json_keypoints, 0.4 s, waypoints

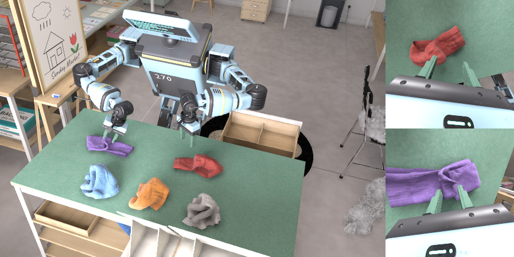R 519 -176 852, 9 -42 -90, 23 -87 43, 37. L 494 227 945, 1 0 -100, -53 -85 -1, 60. Base. Camera 1681 620 2019, -74 -23 -63, -33 94 4
{"right": {"points": [508.2, -125.2, 960.5, 512.7, -150.7, 839.9, 525.8, -200.6, 864.5]}, "left": {"points": [493.5, 226.6, 1064.6, 473.2, 193.2, 944.4, 515.3, 260.8, 944.9]}, "base": [0.0, 0.0, 0.000]}

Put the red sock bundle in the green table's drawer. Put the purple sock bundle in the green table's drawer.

{"right": {"points": [511.7, -149.1, 1000.0, 510.3, -151.8, 875.3, 528.5, -214.5, 895.0]}, "left": {"points": [498.1, 304.1, 1056.6, 484.0, 263.1, 937.8, 512.0, 337.7, 935.5]}, "base": [0.1, 0.1, 0.000]}
